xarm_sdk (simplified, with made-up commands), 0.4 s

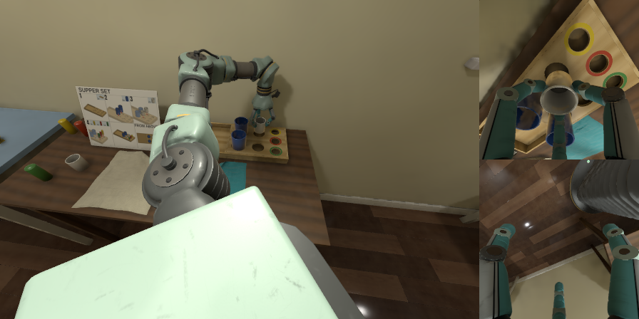R 393 -223 278, 0 0 -100, 0 100 0, 142, tips 0 -82 147, 71 41 147, -71 41 147. L 418 616 113, 0 -1 -100, 67 -74 0, 48, tips 0 31 146, 28 -16 146, -29 -16 146. Base. Head 65 50. Camera 58 72 597, 27 59 -77, 91 -42 0
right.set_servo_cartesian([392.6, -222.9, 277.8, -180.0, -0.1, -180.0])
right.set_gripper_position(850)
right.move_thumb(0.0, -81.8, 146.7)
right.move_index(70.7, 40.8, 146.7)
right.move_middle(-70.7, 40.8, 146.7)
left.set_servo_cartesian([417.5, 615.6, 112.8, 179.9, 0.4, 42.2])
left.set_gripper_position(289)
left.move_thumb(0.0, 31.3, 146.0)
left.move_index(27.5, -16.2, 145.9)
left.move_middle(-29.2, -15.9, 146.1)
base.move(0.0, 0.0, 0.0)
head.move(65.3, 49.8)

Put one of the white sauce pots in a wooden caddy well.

right.set_servo_cartesian([392.1, -223.1, 278.0, -180.0, -0.1, -180.0])
left.set_servo_cartesian([423.7, 620.4, 99.6, 179.7, -0.1, 42.4])
left.set_gripper_position(200)
left.move_thumb(0.0, 9.6, 137.5)
left.move_index(3.9, -0.7, 134.8)
left.move_middle(-3.7, 1.2, 133.1)
base.move(-0.1, 0.1, 0.0)
